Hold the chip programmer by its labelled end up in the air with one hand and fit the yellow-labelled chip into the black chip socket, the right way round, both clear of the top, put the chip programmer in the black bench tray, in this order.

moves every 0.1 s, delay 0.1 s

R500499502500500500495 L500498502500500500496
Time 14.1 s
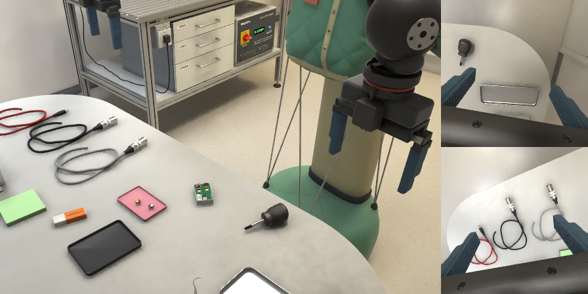C534 R433585491500600500562500422110e422545617 L556592374500600500562500422110e678555404

R502501496500497500500 L495501504501498498500
R506506486500493500483 L487505509503494496487
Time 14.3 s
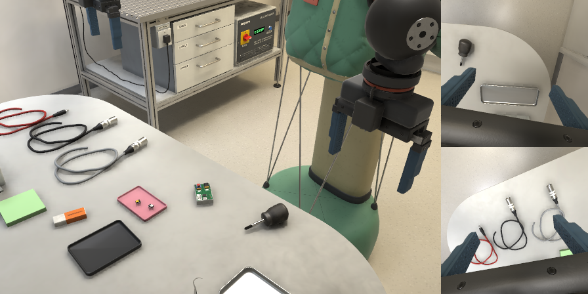C534 R433585490500600500564500423105e422545616 L555592375501600501563500423106e677555404

R510513473500487500500 L474512515507489493500
R513520462500482500486 L462518521511484490490
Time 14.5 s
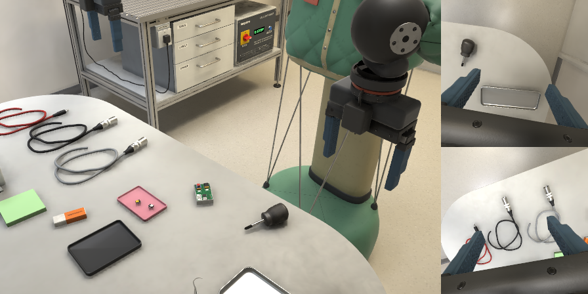C534 R435587485500600500570500429093e423547610 L550595377506600506569500428097e670555402

R515524453500478500500e508512448 L454522526513481488500e436502485
R518525449499475500487e511512443 L451524529515479488490e434504488
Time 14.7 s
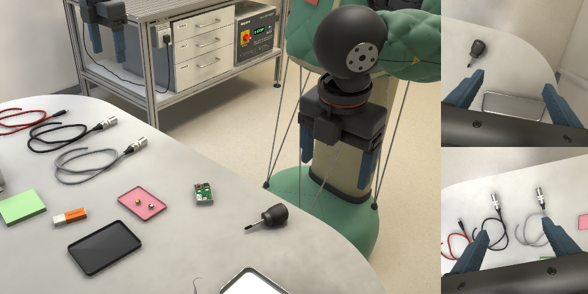C534 R438593474500600501581500441079e424549600 L540600383513598517579500438087e657555399

R519524449499475500500e514513442 L452523529516479490500
R519524450499475501487 L453522529516479492489
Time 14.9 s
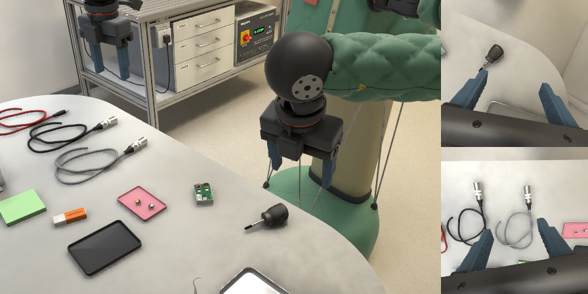C534 R442599463501600501590500457066e426551589 L530606388517594531588500452077e646556397

R520524448499475501500 L452523530517479493500
R519525448499475500487 L451524530519478494490
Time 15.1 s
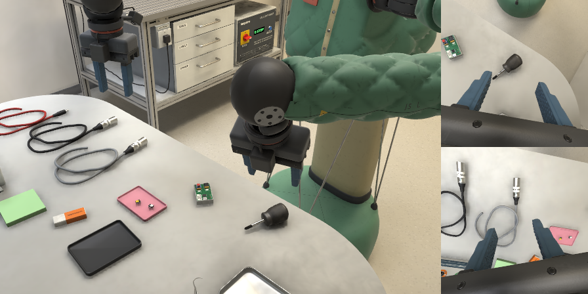C534 R446605451500600501597500475053e430554577 L519611395516588545594500466066e635560396

R518525448499475500500e526517443 L452525528519479496500e455525501
R519526447499474500486e530516441 L451526529519478498496e459527502
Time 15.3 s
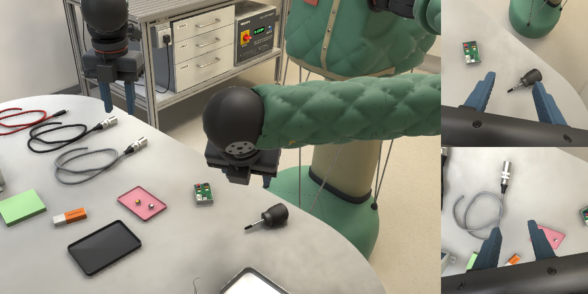C534 R449609443501600501599500489040e432556572 L512615399513582556597500478056e631562396

R519526447499474501500e533518442 L458529528519478499500
R518525448499475501492e538519441 L468534525518479501500
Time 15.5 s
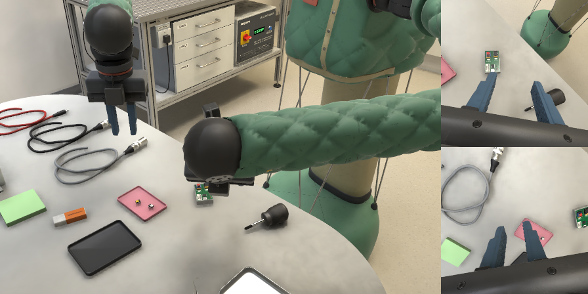C534 R453615431501600501600499508026e438558560 L501621405505573568600500493052e624567396

R517527454499475501500e538520446 L480532520515483502500
R515532462499475500500e536523454 L491526513510488502500
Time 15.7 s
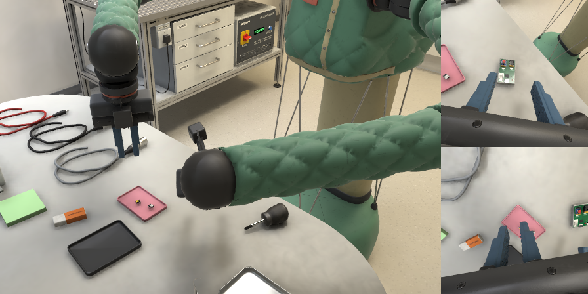C534 R457621420500600501596499527018e445561549 L495629410494563577600499508052e621573397

R508530477499479500500 L498515507505494502500
R502523491498485500500
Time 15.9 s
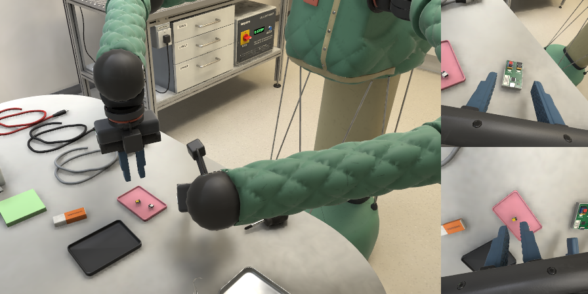C534 R460630411501600501589499546018e453567539 L494635412488558581599500515052e622580398

R499514500499492501500 L500499503500499500500
R499505502499497501500
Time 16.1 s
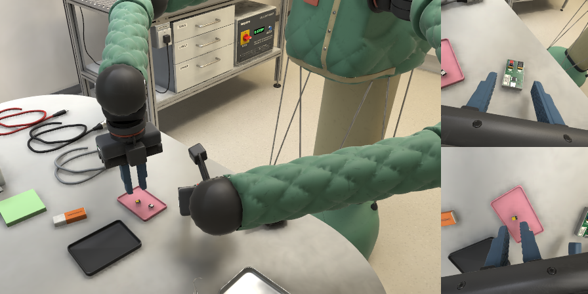C534 R459633411500600500586499552018e453568539 L494635412487557581599500515052e623580398

hold
R501499501 L501498500
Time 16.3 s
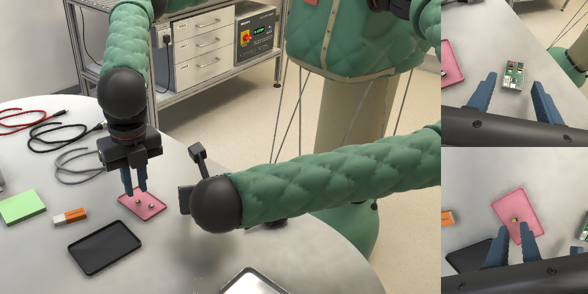C534 R459634411500600500585500553018e453569538 L494635412487558581599500516052e623580398

R501498501500500500500
R500498501 L500498501
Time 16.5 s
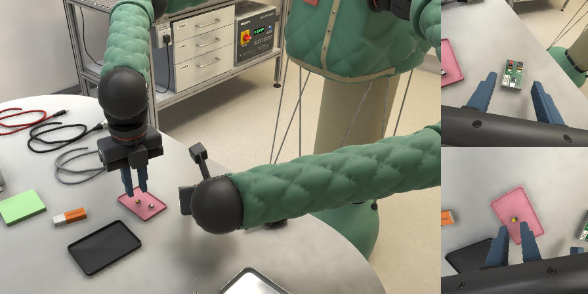C534 R460634411500600500585500553018e453569538 L494635412487557581599500516052e623580398

hold
L500497502
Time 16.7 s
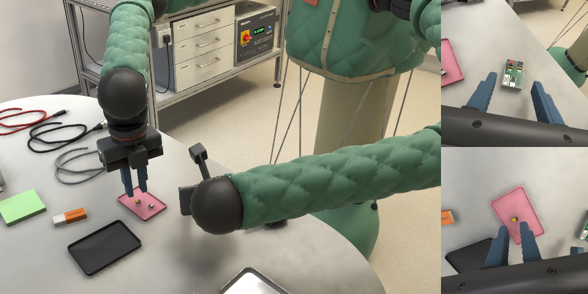C534 R460634411500600500585500553018e453569538 L494635412487557581599500516052e623580398

L500496503
L500497502
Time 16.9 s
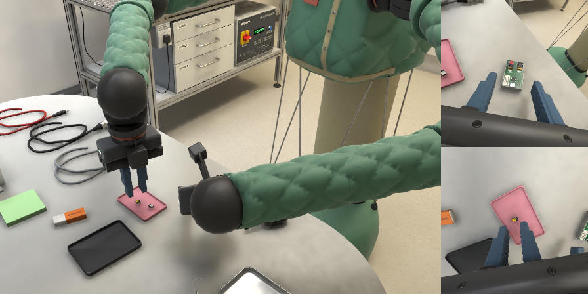C534 R460634411500600500585500553018e453569538 L494635412487558581599500516052e623580398

hold
hold
R500506503500499500496 L499505507
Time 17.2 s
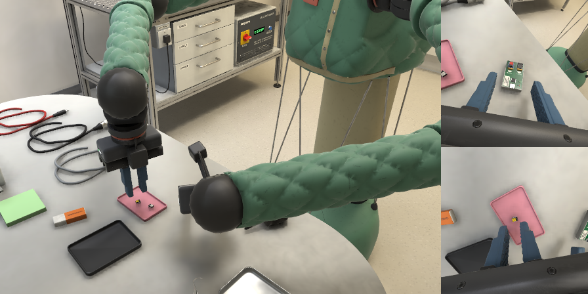C534 R460634411500600500585500553018e453569538 L494635412487558581599500516052e623580398

R500513505 L499511513
R499515505 L499512513
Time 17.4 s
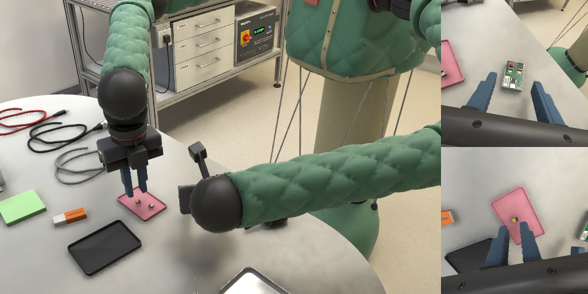C534 R460635411500600500585500553018e453570538 L494636413487558581599500516052e623580398

R500511503 L499509510
R500506502 L499506506
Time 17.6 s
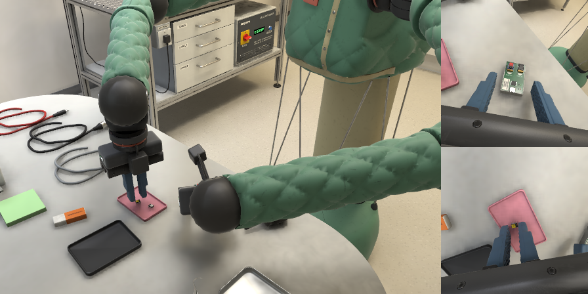C534 R459639412500600500584500554014e453572539 L493639416487558581599500516052e623582398

R501503501 L500503504
hold
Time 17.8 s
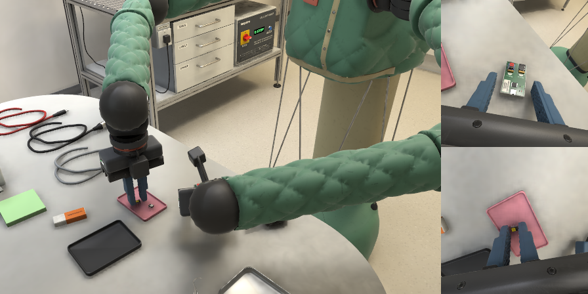C534 R459641412500600500584500554014e453573539 L493641417487557581599500516052e623583398

hold
R500498502500500500486 L500498501500500500460
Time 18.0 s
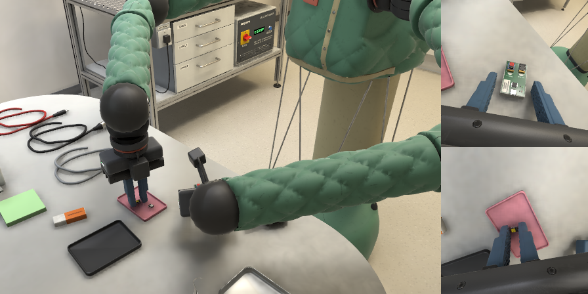C534 R459641412500600500584500554014e453574539 L493641417487557581599500516052e623583398

L500498501500500500460
L500498501500500500460
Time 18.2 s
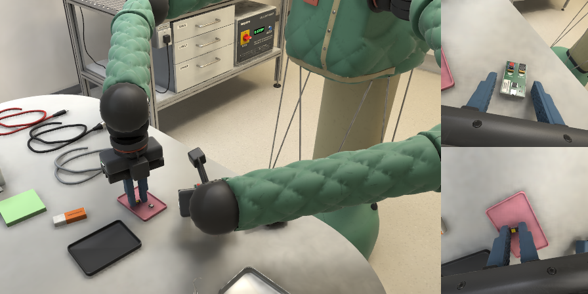C534 R459641412500600500584500554009e453574539 L493641417487557581599500516052e623583398

hold
L500498501500500500465
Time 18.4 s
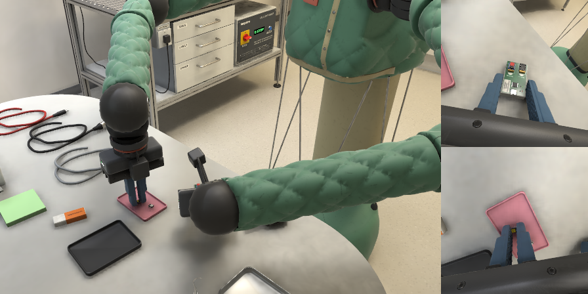C534 R459641412500600500584500554009e453574539 L493641417487557581599500516034e622583398

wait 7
R500497503
hold
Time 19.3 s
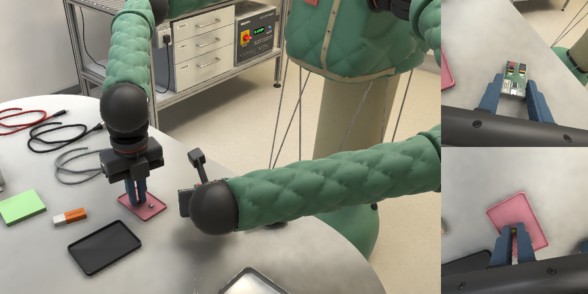C534 R459641412500600500584500554009e453574539 L493641417487557581599500516034e622583398

hold
hold
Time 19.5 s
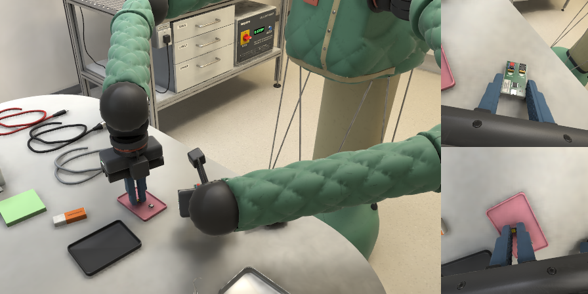C534 R459641412500600500584500554009e453573539 L493641417487557581599500516034e622583398

R501488502499502500500e505497494 L501489501500498500500
R501476502499506500500e504491494 L500478501500494500500
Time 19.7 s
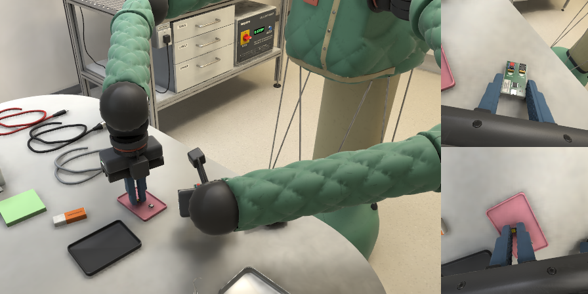C534 R459641412500600500585500553009e453572540 L493641417487557581599500516034e623583398

R502462502500515500500e506487491 L498466497499487501500
R504456502500524499500e506484492 L497461493500480501500
